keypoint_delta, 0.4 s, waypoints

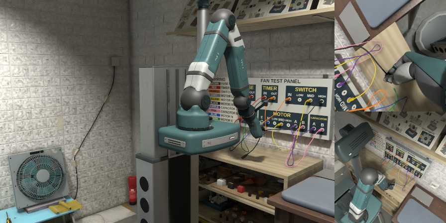R 465 300 1433, 60 28 75, -1 94 -34, 0, tips 14 39 125, 17 49 125, 6 45 63. Base. Camera 457, 0 14 99, 100 1 0

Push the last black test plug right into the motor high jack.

R541531455531497475528505472t502511497i501491497m500500500 B500500500
